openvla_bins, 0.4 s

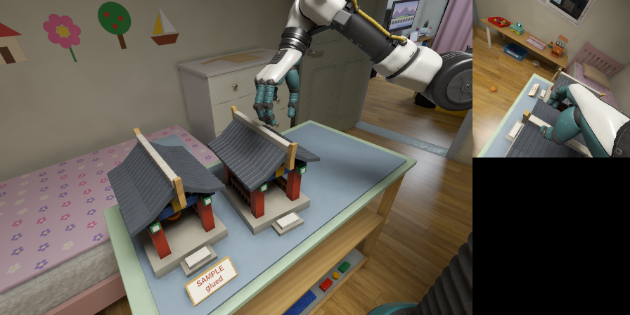R 100 -95 521, 15 90 41, -85 33 -42, 46, tips 15 17 124, 24 78 126, 7 77 125, -10 41 64, -22 39 59. Base. Camera 545, -7 -83 -55

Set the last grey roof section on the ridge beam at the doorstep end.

127 120 123 128 128 128 132 128 128 128 128 128 128 128 128 128 128 128 129 128 128 128 128 128 128
